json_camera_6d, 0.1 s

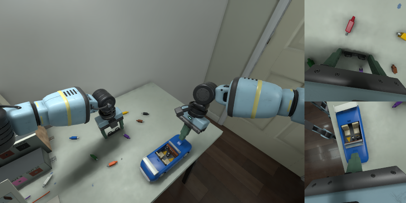R 124 145 559, -28 84 47, -61 -53 58, 0. L -191 147 675, 0 74 68, 78 -42 47, 79. Base. Head 0 42. Camera 575, 0 -74 -67
{"right": {"position": [0.124, 0.145, 0.559], "rotation": [-0.740, 0.125, -0.661, -0.612, -0.533, 0.584], "gripper": 0.000}, "left": {"position": [-0.191, 0.147, 0.675], "rotation": [-0.630, -0.528, 0.570, 0.777, -0.425, 0.465], "gripper": 0.079}, "base": [0.000, 0.000, 0.000], "head": [0.002, 0.734]}

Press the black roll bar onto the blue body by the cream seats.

{"right": {"position": [0.124, 0.145, 0.559], "rotation": [-0.740, 0.125, -0.661, -0.612, -0.533, 0.584], "gripper": 0.001}, "left": {"position": [-0.191, 0.147, 0.675], "rotation": [-0.630, -0.528, 0.570, 0.776, -0.425, 0.465], "gripper": 0.040}, "base": [0.000, 0.000, 0.000], "head": [0.001, 0.734]}
